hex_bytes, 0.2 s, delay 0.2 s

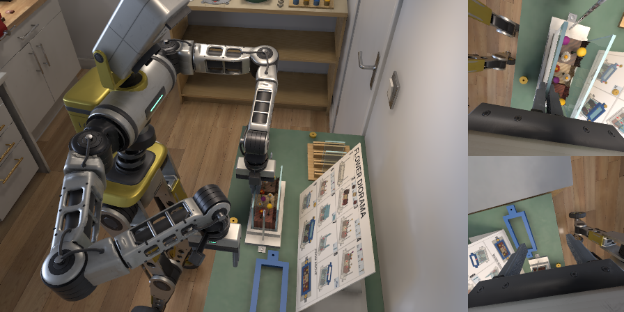R -60 831 491, 0 100 0, -99 0 16, 78. L 44 932 789, 1 100 6, 99 0 -15, 5. Base. Camera 1065, -2 71 71, 100 2 0

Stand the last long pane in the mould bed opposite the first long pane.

8008008008008008004B18268008647EC7AD804FFF800800800
